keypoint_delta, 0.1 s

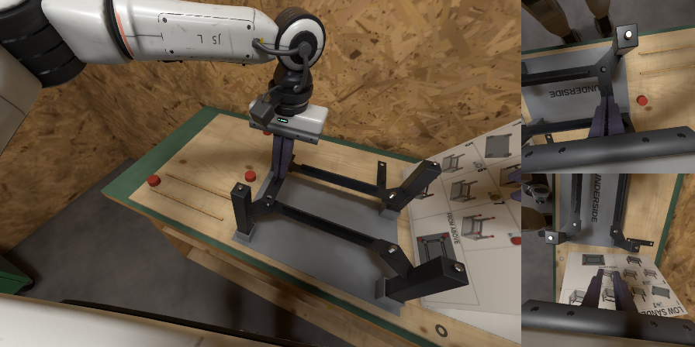R 379 214 164, 12 97 21, 41 -24 88, 22. L 47 331 297, 0 100 0, -91 0 41, 3. Base. Head 9 49. Camera 505, 0 75 66, 100 0 0

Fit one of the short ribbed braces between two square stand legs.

R500500500 L499504500504500498496500502 B500500500
